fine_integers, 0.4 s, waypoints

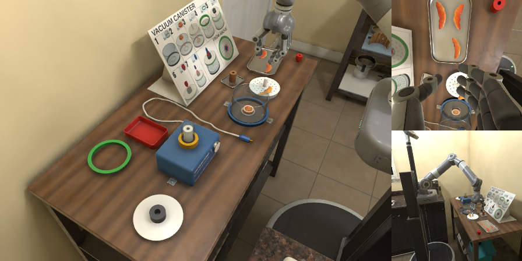R 523 -277 115, 5 1 -100, -100 -8 -5, 32, tips 0 -45 176, 30 11 178, 0 10 178, -30 11 178. Base. Camera 246 751 776, 35 -59 -73, -86 -51 0
52320,-27717,11470,-22844,21000,-459,3221,0,-4512,17638,3034,1059,17819,0,1039,17816,-3034,1063,17775,0,0,0

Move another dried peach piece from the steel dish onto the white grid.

52821,-32147,7266,-22659,21059,-580,3246,0,-4609,17612,3034,1033,17733,0,1031,17820,-3034,1018,17781,-41,1,-1
